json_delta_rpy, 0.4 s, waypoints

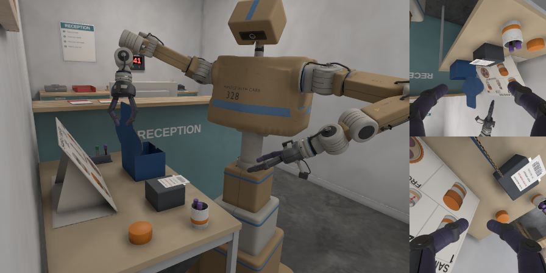R 492 -290 288, 23 22 -95, -44 89 10, 25, tips 0 -21 146, 0 20 146. L 330 173 200, 15 -85 -50, 98 17 1, 84, tips 0 51 146, 0 -50 146. Base. Camera 1051 482 494, -78 -56 -26, -59 80 4

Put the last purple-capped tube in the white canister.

{"right": {"position": {"x": -33.0, "y": -147.2, "z": 4.2}, "rotation": {"roll": -2.2, "pitch": 6.1, "yaw": -10.9}, "thumb": {"thumb_x": 0.0, "thumb_y": 0.7, "thumb_z": 0.0}, "index": {"index_x": 0.0, "index_y": 0.1, "index_z": -0.1}}, "left": {"position": {"x": 0.1, "y": -0.4, "z": -0.1}, "thumb": {"thumb_x": 0.0, "thumb_y": 0.2, "thumb_z": 0.0}, "index": {"index_x": 0.0, "index_y": 0.0, "index_z": -0.3}}}
